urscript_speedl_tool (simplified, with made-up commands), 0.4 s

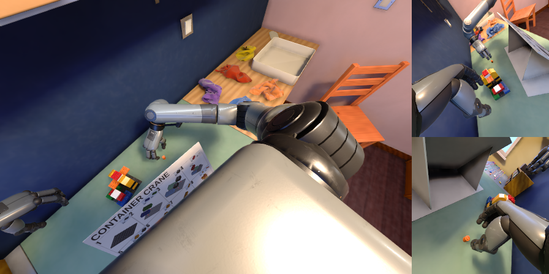R -223 652 303, 0 100 -1, -48 -1 -88, 40, tips 17 18 124, 26 75 125, 6 76 125, -13 40 67. L -454 488 30, 3 100 0, -44 1 -90, 50, tips 17 -13 124, 27 -80 124, 6 -80 125, -13 -40 67. Base. Camera 737, 0 86 51, 100 0 0

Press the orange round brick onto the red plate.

right: speedl(in_tool([0.002, -0.004, 0.067, 0.01, -0.01, -0.03]), a=5)
right: rq_move(148)
right: set_thumb([0.000, 0.000, 0.000])
right: set_index([0.000, 0.000, 0.000])
right: set_middle([0.000, 0.000, 0.000])
right: set_ring([0.000, 0.000, 0.000])
left: speedl(in_tool([0.000, 0.000, 0.000, 0.00, 0.00, 0.00]), a=5)
left: rq_move(121)
left: set_thumb([0.000, 0.000, 0.000])
left: set_index([0.000, 0.000, 0.000])
left: set_middle([0.000, 0.000, 0.000])
left: set_ring([0.000, 0.000, 0.000])
set_base([0.000, 0.000, 0.000])
